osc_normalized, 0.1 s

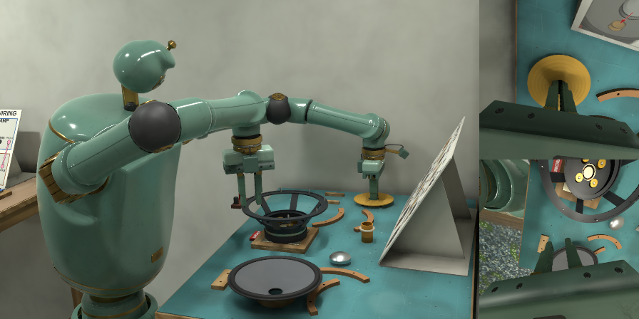R 451 -34 165, 0 0 -100, 86 51 0, 24. L 647 444 18, 0 0 -100, 1 -100 0, 6. Base. Camera 939 -1210 616, -38 88 -27, 92 38 -7

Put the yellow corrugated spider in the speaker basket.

[0.000, 0.000, 0.000, 0.000, 0.000, 0.000, 0.57, 0.000, 0.000, 0.000, 0.000, 0.000, 0.000, 0.84, 0.000, 0.000, 0.000]
